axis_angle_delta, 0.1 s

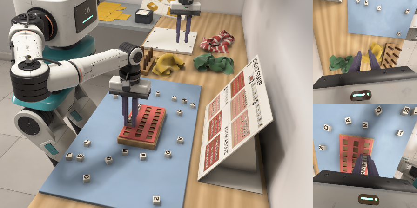R 389 -258 57, 0 0 -100, -100 2 0, 17. L 500 227 202, 0 0 -100, -97 -23 0, 27. Base. Camera 602 -1034 664, -13 83 -55, 98 19 5

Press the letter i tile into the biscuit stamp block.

right position: -0.1 -0.1 -0.7; rotation: -0.07 0.99 0.14 0.4; gripper: 0.0
left position: 0.1 -0.1 0.0; rotation: 0.37 0.93 0.09 0.2
base: 0.0 0.0 0.0
